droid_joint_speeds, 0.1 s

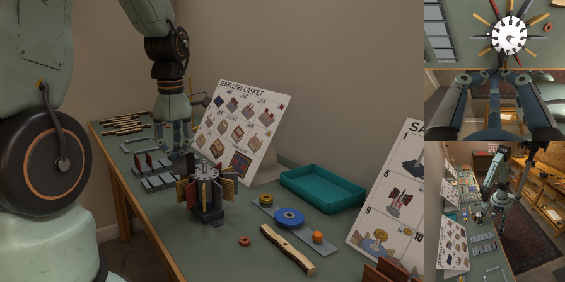R joints 17 6 127 4 39 157, 334 -104 177, 0 0 -100, -100 -6 0, 0, tips 0 -10 146, 5 4 144, -5 4 146. Torso joints 274. Base. Camera -334 -258 455, 93 9 -34, 9 -100 -3

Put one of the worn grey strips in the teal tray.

[0.24, -0.36, -0.32, 0.13, 0.65, -0.39, 0.88, 0.000, 0.000, 0.000, 0.000, 0.000, 0.000, 0.000, 0.000, 0.000, 0.000, 0.000, 0.000, 0.00]
